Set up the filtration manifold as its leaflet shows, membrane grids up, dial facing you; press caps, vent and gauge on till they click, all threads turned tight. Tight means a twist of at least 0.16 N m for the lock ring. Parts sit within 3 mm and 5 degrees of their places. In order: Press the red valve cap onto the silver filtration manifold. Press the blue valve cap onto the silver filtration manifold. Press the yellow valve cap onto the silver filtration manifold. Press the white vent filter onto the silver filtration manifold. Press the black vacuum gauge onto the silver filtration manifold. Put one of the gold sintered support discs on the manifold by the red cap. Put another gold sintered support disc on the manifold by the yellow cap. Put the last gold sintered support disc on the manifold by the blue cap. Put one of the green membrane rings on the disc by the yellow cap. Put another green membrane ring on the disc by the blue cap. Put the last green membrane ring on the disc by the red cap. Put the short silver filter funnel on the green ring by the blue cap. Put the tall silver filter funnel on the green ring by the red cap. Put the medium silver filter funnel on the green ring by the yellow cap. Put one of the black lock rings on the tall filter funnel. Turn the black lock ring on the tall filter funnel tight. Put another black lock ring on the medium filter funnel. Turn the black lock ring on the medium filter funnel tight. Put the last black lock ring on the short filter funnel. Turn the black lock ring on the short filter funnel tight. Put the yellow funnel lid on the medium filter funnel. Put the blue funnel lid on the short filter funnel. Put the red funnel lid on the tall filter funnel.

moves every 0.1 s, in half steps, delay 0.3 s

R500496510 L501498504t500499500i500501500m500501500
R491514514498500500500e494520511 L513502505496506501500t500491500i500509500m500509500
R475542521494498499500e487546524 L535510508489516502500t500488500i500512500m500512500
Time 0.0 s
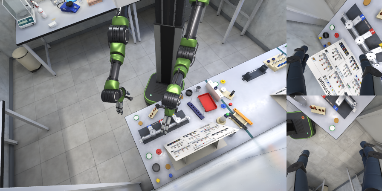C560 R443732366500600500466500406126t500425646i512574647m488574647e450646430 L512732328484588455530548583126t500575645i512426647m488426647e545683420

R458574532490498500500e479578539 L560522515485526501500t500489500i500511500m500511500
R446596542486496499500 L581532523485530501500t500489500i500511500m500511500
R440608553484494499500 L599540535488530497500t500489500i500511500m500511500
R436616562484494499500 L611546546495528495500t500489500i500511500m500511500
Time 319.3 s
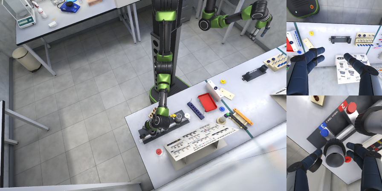C560 R488776329501600500598499482062t500460645i512539647m488539647e512698410 L678709471517598489592488537049t500533645i512468647m488468646e601706519

Rt500505500i500495500m500495500
Rt500505500i500495500m500495500
R500498502500506500500t500501500i500495500
R500498502500524500500i500499500m500500501
R500498502500550500500t500506499i500497499m500497500
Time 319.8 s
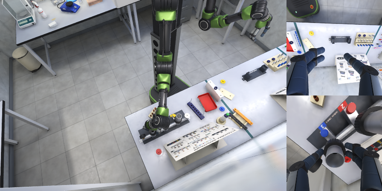C560 R488776329501600500598499481052t500465645i512534647m488535646e512697409 L678709471517598489592488537049t500533645i512468647m488468646e601706519

R502500502500586500500t500512498i500493499m500493499
R502500502500616500500t500515497i500490498m500489498
R502498500500636500500
R502498500500646500500t500515497i500490498m500489498
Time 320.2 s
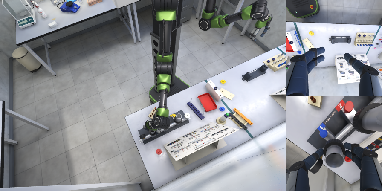C560 R488776329501600499596499472050t500465646i512532647m488534647e512696407 L678709471517598489592488537049t500533645i512468647m488468646e601706519

R500498500502650500500t500514497
R500498500502652498500m500490498
R500498498502652498500
R498498500502652498500
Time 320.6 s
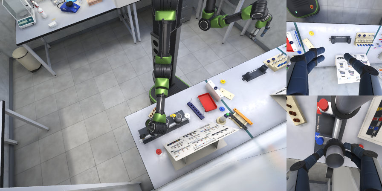C560 R488776329501600498559498419048t500467645i512531647m488532647e509690396 L678709471517598489592488537049t500533645i512468647m488468646e601706519

R498498500500652498500
R498498500500652498500
R498498500500652498500
R498498500500652498500
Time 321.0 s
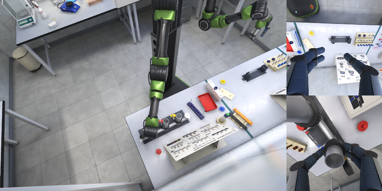C560 R488776329499600499483499401048t500466645i512530646m488532647e502683388 L678709471517598489592488537049t500533645i512468647m488468646e601706519

R496498499500652498500
R496498501498652500500
R496498501498652500500
R496498501498652500500
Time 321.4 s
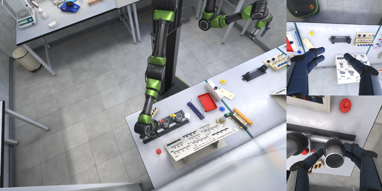C560 R488777328498600500417499444048t500466645i512530646m488532647e498687395 L678709471517598489592488537049t500533645i512468647m488468646e601706519

R495498503498652500500
R497498503496652499500
R497498503496652501500
R497496505496652501500
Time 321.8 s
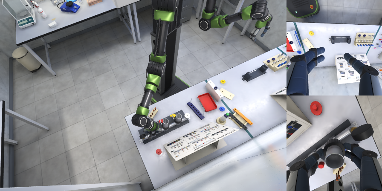C560 R488777328498600502402498520048t500466645i512530646m488532647e500696408 L678709471517598489592488537049t500533645i512468647m488468646e601706519

R497496505496646501500
R497498505496638501500
R497496503496606501500
R500496502496568501500
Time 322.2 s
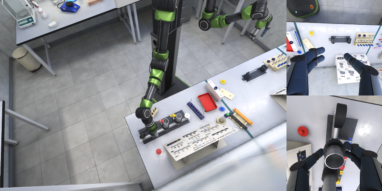C560 R487777328500600503447497585048t500466645i512530646m488532647e506702421 L678709471517598489592488537049t500533645i512468647m488468646e601706519

hold
hold
hold
hold
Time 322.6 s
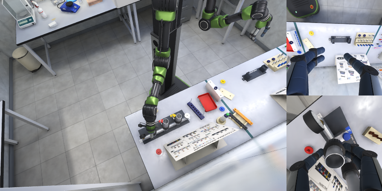C560 R487777329502600502506498600048t500466645i512530646m488532647e510703427 L678709471517598489592488537049t500533645i512468647m488468646e601706519

Ri500491498
Rt500507499i500496499m500495499
Rt500499500i500499500m500499500
R497498503500498500500t500498500i500501500m500501500
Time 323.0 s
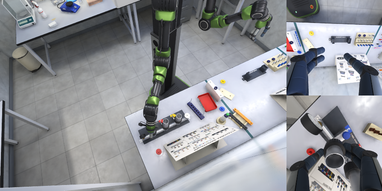C560 R487777329501600501512499599048t500467645i512531647m488532647e510704428 L678709471517598489592488537049t500533645i512468647m488468646e601706519

R499498504500494500500t500497500i500502500m500502500
R500498502500476500500t500496500i500504500m500504500
R500498502500450500500t500495500i500507500m500506500
R500498502500416500500m500504500
R500498500500388500500t500498500
R500498498498368500500
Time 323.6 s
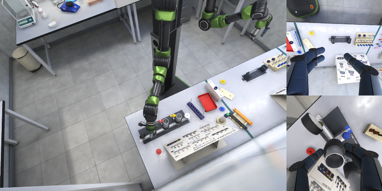C560 R487776329501600501508499600054t500463645i512533647m488535647e510703428 L678709471517598489592488537049t500533645i512468647m488468646e601706519

R501498496498358500500
R501496496497352497500
R503496497498350498500
R502496498498350498500
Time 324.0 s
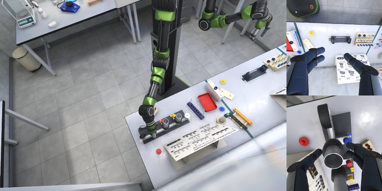C560 R487777329500600503459497591062t500460645i512539647m488539647e507702424 L678709471517598489592488537049t500533645i512468647m488468646e601706519

R504496499498350498500
R504496501500350498500
R505496503500352498500
R503496505502352498500
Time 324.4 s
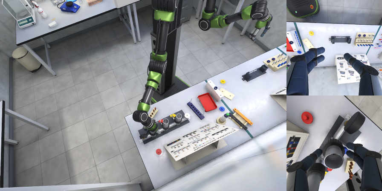C560 R487777328498600501406498535062t500460645i512539647m488539647e501698412 L678709471517598489592488537049t500533645i512468647m488468646e601706519

R505496505502352498500
R505494505502350498500
R505494505502350498500
R503496507502350498500
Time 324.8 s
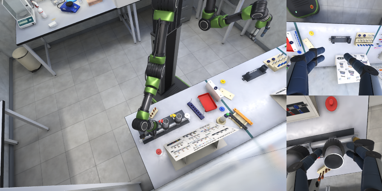C560 R487777328498600499409498458062t500460645i512539647m488539647e498690398 L678709471517598489592488537049t500533645i512468647m488468646e601706519

R503496507502352500500
R500496508502352500500
R501496506502352500500
R498496508502350500500
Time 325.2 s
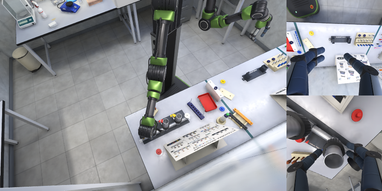C560 R488777328499600498467498406062t500460645i512539647m488539647e501683389 L678709471517598489592488537049t500533645i512468647m488468646e601706519

R499496506500350500500
R498496508500350502500
R496496507500356502500
R496496507501390504500
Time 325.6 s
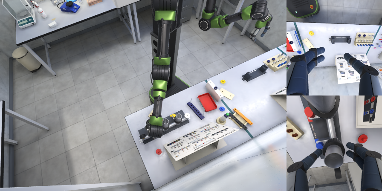C560 R488777329501600498544498410062t500460645i512539647m488539647e507688393 L678709471517598489592488537049t500533645i512468647m488468646e601706519

hold
R499498504500472502500
hold
hold
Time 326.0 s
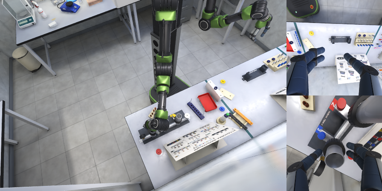C560 R488776329502600499594498465062t500460645i512539647m488539647e511696406 L678709471517598489592488537049t500533645i512468647m488468646e601706519

hold
Rt500503500i500497500m500497500
Rt500505500i500495500m500495500
Rt500505500
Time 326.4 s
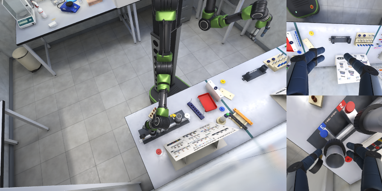C560 R488777329501600500597499477062t500460645i512539647m488539647e512697409 L678709471517598489592488537049t500533645i512468647m488468646e601706519

Rt500505500i500495500m500495500
R500498502500502500500t500505500i500495500m500495500
R500498502500506500500t500501500i500495500m500499500
R500498502500524500500i500499500
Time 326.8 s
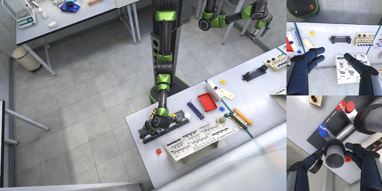C560 R488776329501600499597499477053t500465645i512534647m488534647e512697409 L678709471517598489592488537049t500533645i512468647m488468646e601706519

R500498502500548500500t500505499i500497499m500496499
R502498502500584500500t500511498i500493499m500491499
R502498500500612500500t500515497i500490498m500488498
R502498500500632500500m500489498
R500498500502642500500i500490498m500489498
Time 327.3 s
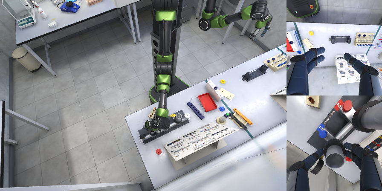C560 R488777329501600499595499468051t500465645i512533647m488534647e511696407 L678709471517598489592488537049t500533645i512468647m488468646e601706519

R500498500502646500500t500514497
R498496500502646500500
R498496500502646500500
R498498500500646498500
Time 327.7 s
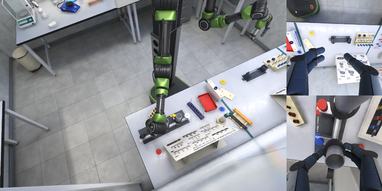C560 R488777329500600498557498418048t500466645i512531646m488532647e508690396 L678709471517598489592488537049t500533645i512468647m488468646e601706519

R496498499500648498500
R496498499500648498500
R496496499500648498500
R496498501500648498500
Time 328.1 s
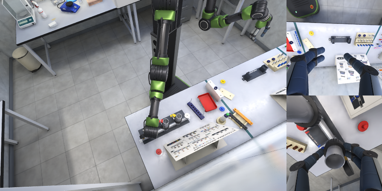C560 R488777329499600499484499401048t500466645i512531646m488532647e502683389 L678709471517598489592488537049t500533645i512468647m488468646e601706519

R496498501498648498500
R496498501498648500500
R495496503498648500500
R495496503498642500500
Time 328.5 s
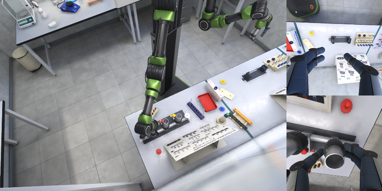C560 R488777328498600500419499441048t500466645i512531646m488532647e498687394 L678709471517598489592488537049t500533645i512468647m488468646e601706519

R497496503498620498500
R497496503498592498500
R497496503498570500500
R497496503498558500500
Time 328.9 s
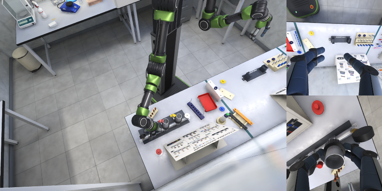C560 R488777328498600502401498515048t500466645i512530646m488532647e500695407 L678709471517598489592488537049t500533645i512468647m488468646e601706519

R499496504498554502500
R499496504498552502500
R499496504498552502500
R499496504498554502500
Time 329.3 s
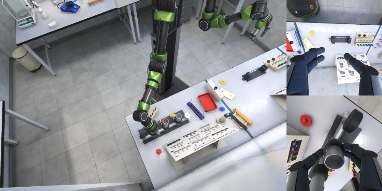C560 R487777328500600502417499556048t500466645i512530646m488532647e503699415 L678708471517598489592488537049t500533645i512468647m488468646e601706519

R499496504498554502500
R499496504498552502500
R501498506498542500500
R501496504500532500500
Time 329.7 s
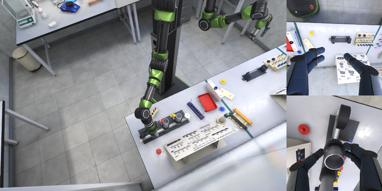C560 R487777328500600502436499576048t500466645i512530646m488532647e505701420 L678708471517598489592488537049t500533645i512468647m488468646e601706519

R501498504500526500500
R501498504500522500500i500493499
R503498505500520502500
R502498502500494500500
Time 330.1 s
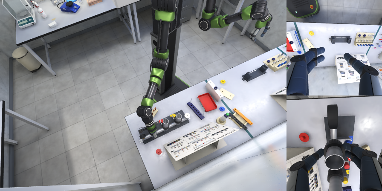C560 R487777328500600501455499589047t500466645i512530646m488533647e507702423 L678708471517598489592488537049t500533645i512468647m488468646e601706519

hold
hold
hold
R501498504
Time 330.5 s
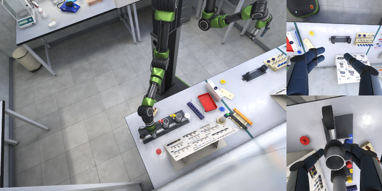C560 R487777328500600502462499593047t500467645i512529647m488533647e507702424 L677708471517598489592488537049t500533645i512468647m488468646e601706519

R501498504498508500500t500518495i500488497m500484496
R501498504498522500500t500520495i500487497m500483496
R501498504500532500500t500521495m500482496
R501496504500536502500
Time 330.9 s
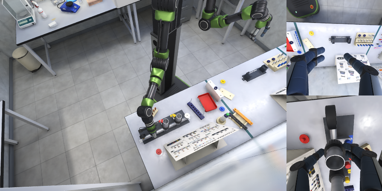C560 R487777328501600502458499591047t500467645i512530647m488533647e507702423 L678709471517598489592488537049t500533645i512468647m488468646e601706519

R501496504500530502500
hold
R505498505498512500500t500519495m500480495
hold
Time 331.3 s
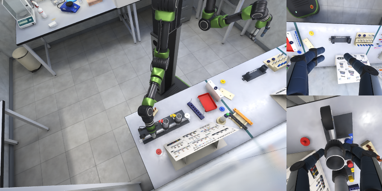C560 R486777328501600502469499595046t500468645i512529647m488534647e507702424 L678708471517598489592488537049t500533645i512468647m488468646e601706519

hold
hold
R502498502500500500500
hold
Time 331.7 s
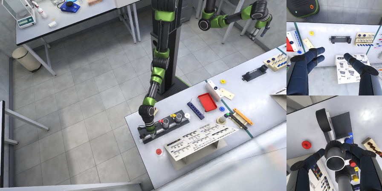C560 R486777328501600501477499597045t500469645i512528647m488534647e508703425 L677708471517598489592488537049t500533645i512468647m488468646e601706519

hold
hold
R502498502500500500500
hold
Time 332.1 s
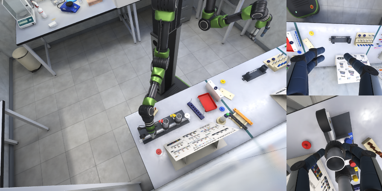C560 R486777328501600501476499597045t500469645i512528646m488534647e508703425 L678708471517598489592488537049t500533645i512468647m488468646e601706519

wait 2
Rt500518495i500490497
R505498505498504500500t500509498i500495499m500490498
R507498506t500499500i500501500m500500501
R507498506500506500500t500498500i500502500m500502500
Rt500497500i500503500m500503500
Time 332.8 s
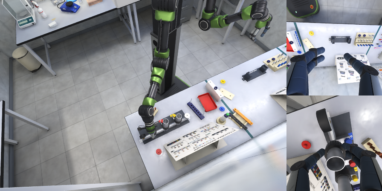C560 R486777328501600502476499597045t500469645i512528646m488534647e508703425 L678708471517598489592488537049t500533645i512468647m488468646e601706519

Rt500497500i500503500m500504500
Rt500492500i500511500m500507500
Rt500492501i500512500m500504500
R500498502498498500500t500495501i500509500
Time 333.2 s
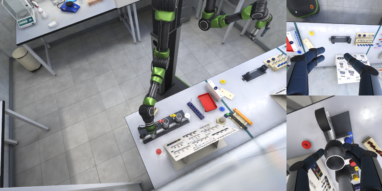C560 R486777328501600502478499598050t500466645i512531647m488536647e508703425 L678708471517598489592488537049t500533645i512468647m488468646e601706519

R500498502498476500500i500503499m500500499
R500498502500448500500i500499500
R500498502500414500500i500499500
R500498500500386500500
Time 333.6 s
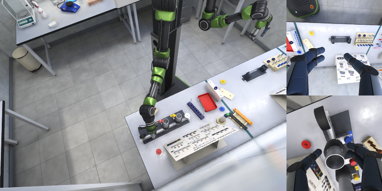C560 R487777328501600502478499598066t500458646i512541647m488541647e508703425 L678709471517598489592488537049t500533645i512468647m488468646e601706519

R500496498498368500500
R503496497498360500500
R502496498498358500500
R504496499500356498500
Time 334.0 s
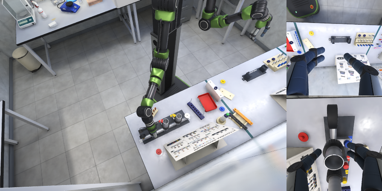C560 R487777329500600502445498584065t500458646i512541647m488541646e506701421 L678709471517598489592488537049t500533645i512468647m488468646e601706519

R504496501500356498500
R503496503502356498500
R503496503502356498500
R505496503502356498500
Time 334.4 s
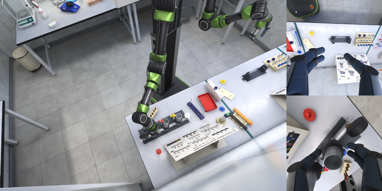C560 R487777328498600501403497524065t500458646i512541647m488541646e500696409 L678709471517598489592488537049t500533645i512468647m488468646e601706519

R505494505502356498500
R505494505500356500500
R505494507500358500500
R503496507502358500500
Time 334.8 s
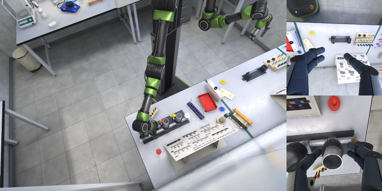C560 R487777328497600500414497449065t500458646i512541647m488541646e498688395 L678708471517598489592488537049t500533645i512468647m488468646e601706519

R502498509502358500500
R501498506502356500500
R501498506502356500500
R499496506502356502500
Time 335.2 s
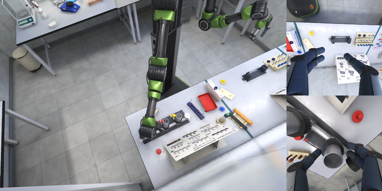C560 R488777328498600497473497404065t500458646i512541647m488541646e501684389 L678709471517598489592488537049t500533645i512468647m488468646e601706519

R498496508502356502500
R498496508502356502500
R496496507500356502500
R497496505499362504500
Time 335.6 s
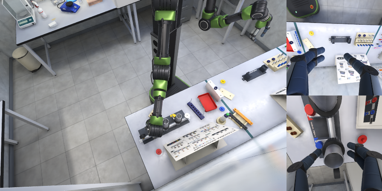C560 R488777328500600497547497412065t500458646i512541647m488541646e507688394 L678709471517598489592488537049t500533645i512468647m488468646e601706519

R497496505499398504500
hold
hold
R500500502500492500500
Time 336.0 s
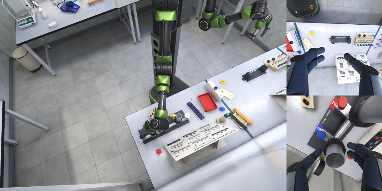C560 R487777329502600498595497469065t500458646i512541647m488541646e511696407 L678709471517598489592488537049t500533645i512468647m488468646e601706519

hold
hold
hold
R501476504
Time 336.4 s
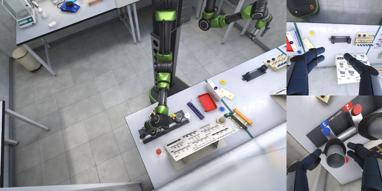C560 R487777329501600498600499494065t500458646i512541647m488541646e512699412 L678709471517598489592488537049t500533645i512468647m488468646e601706519

R501452504t500505499i500496500m500496500
R501418504t500502499i500498500m500498500
R505394507500496500500t500508499i500494500m500494500
R517378516500486500500t500499500i500499500m500499500
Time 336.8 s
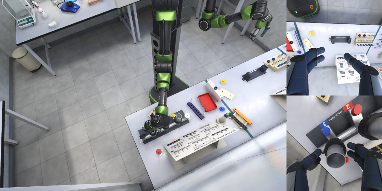C560 R487776329501600499600499495065t500458646i512541647m488541646e512699412 L678709471517598489592488537049t500533645i512468647m488468646e601706519

R535374528500474500500
R559388547500462500500i500502500
R582406565500454500500m500501500
R600434579502450500500
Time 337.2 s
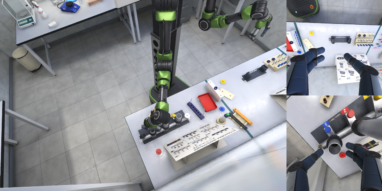C560 R488762329501600498600499497056t500464645i512537647m488537646e512700416 L678709471517598489592488537049t500533645i512468647m488468646e601706519

R611456585502448500500
R616476588502446500500
R618490591500446500500
R618502591500448500500
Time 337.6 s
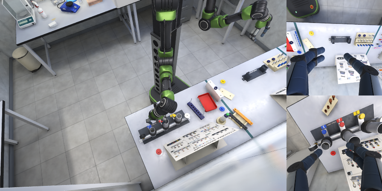C560 R499747337501600498598499518060t500460645i512538647m488538646e515704427 L678709471517598489592488537049t500533645i512468647m488468646e601706519

R616510590500448500500
R616516590502448498500
R616522590502448498500
R616526588500448498500
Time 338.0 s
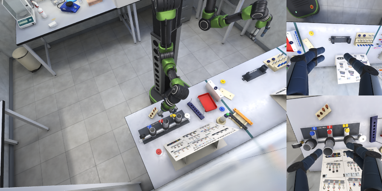C560 R517744351501600499589500545061t500460645i512538647m488538646e516706443 L678709471517598489592488537049t500533645i512468647m488468646e601706519

R616528588500448498500
R616530588500448498500
R616530588500448498500
R616532588500448498500
